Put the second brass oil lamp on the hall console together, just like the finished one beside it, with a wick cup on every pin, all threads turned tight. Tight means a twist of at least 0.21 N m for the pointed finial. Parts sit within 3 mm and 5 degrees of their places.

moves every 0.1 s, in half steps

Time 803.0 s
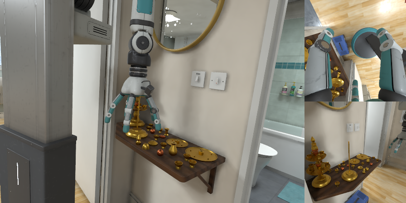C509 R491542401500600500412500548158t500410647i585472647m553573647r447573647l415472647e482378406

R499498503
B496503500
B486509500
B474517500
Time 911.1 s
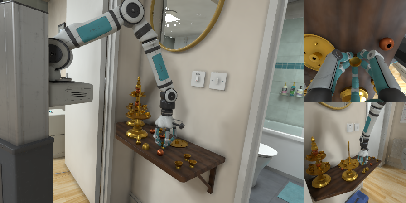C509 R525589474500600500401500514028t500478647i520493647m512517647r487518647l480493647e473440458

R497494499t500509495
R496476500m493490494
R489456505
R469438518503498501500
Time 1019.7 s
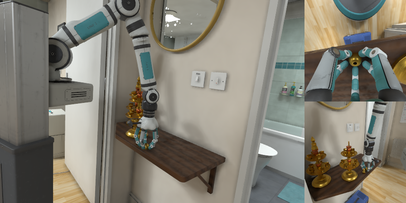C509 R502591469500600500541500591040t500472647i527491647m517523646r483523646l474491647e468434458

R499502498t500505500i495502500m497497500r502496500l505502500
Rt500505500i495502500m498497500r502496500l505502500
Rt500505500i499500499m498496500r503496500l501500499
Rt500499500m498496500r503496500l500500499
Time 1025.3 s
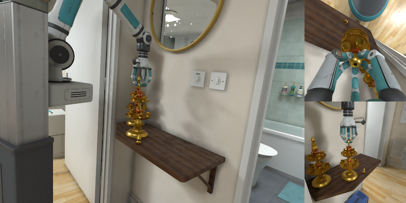C509 R487519513500600500476500597026t500479646i521494646m513518645r487517645l479494646e422406452

R498528496
R498524496
R498516496
R498512496
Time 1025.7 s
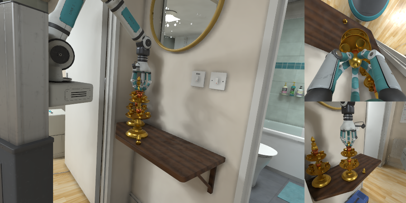C509 R487524513500600500476500597026t500479646i521494646m513518645r487517645l479494646e424407454

hold
hold
hold
R498500496501498502500t500515492i479504489m488486490r513485489l521503489
Rt500499500i499500500m500499500r500499500l501500500
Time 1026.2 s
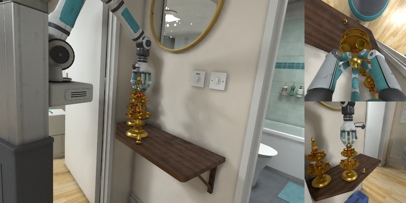C509 R487524513500600500476500597026t500479646i521494646m513518645r487517645l479494646e424407454

R498498496500500500500i501500500m500501500r500501500l499500500
hold
Rt500500499m500500499r501500499
Rt500499499i500499499r500500499l500499499
Rt500495499i504498499m503503499r498503499l496498499
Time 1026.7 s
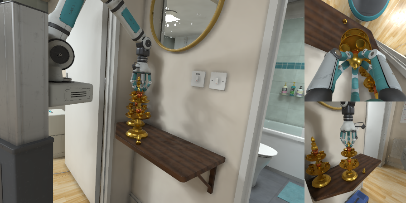C509 R487524513500600500475500597032t500476646i523494647m514520646r485519646l476494647e424407454

Rt500492500i507496499m505506500r497506499l494496499
Rt500494501i506497500m505506501r496507500l494496500
Ri503498501m502503501r498504501l497498501
hold
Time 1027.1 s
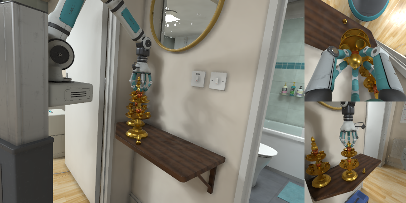C509 R486524513500600500475500597046t500469647i529490647m518525646r482525646l471490647e424407454

hold
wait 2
R501490497
R501472497
R504456485503498501500t500504500i497501500m499498500r502498500l504502500
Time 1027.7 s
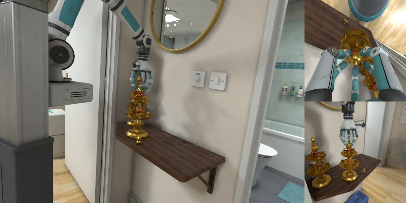C509 R487521512500600500475500597045t500470647i529490647m518525646r482525646l471490647e423406453

R512448462503492503500t500505500i495502500m498497500r503496500l505502500
R518468437504486505500
R523508422506482504500t500501500i498501500m500499500r501499500l502501499
R524546421507480506500t500505498i493502497m496494498r504494497l508502497
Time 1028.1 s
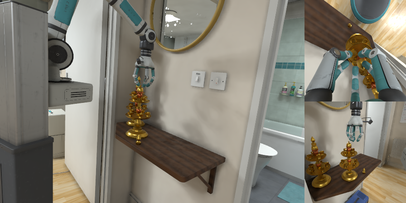C509 R491518499497600504465495593037t500474647i525492647m516522646r484522646l475492646e420405447

R522566427507478506500t500501500i499500500m499498500r501499500l501500500
R517578435506478504500
R514582442507480501500
R510586448507480501500m500501501
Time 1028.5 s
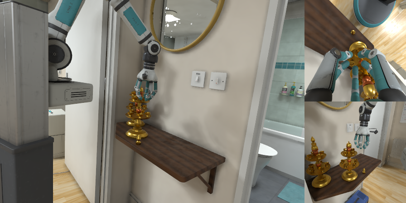C509 R495535486492599509451489586034t500475647i523492646m515520646r485520646l477492647e428407447

R507590451506480504500t500499500i501500500l499500500
R505594461506480504500
R503596468507478501500
R499594474507478501500
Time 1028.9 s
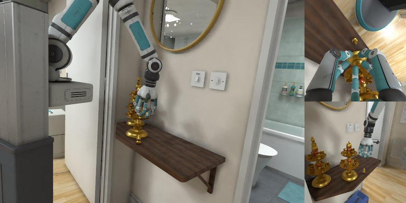C509 R496556478488598512438483577035t500474647i524492646m515521647r485521646l476492647e443413450

R496592482507480501500
R494584492504482500500
R492572497504486500500
R494554501502490499500
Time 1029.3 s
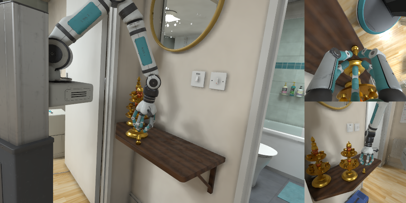C509 R495573477484598514430479568035t500474647i524492646m515521647r485521646l476492647e457422453

R494536501
R496520502502498499500
hold
hold
